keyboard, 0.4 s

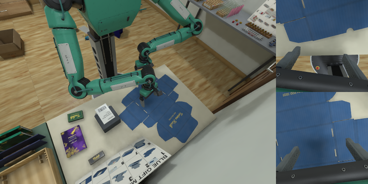R 135 703 370, 18 97 -16, -69 1 -72, 110. L 106 745 621, 9 99 -10, -93 5 -37, 100. Base. Camera 1613, 8 86 51, 100 -9 0

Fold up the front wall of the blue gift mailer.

R> d3 f30 w5 x11 L> a2 f7 s3 i1 e10 x36
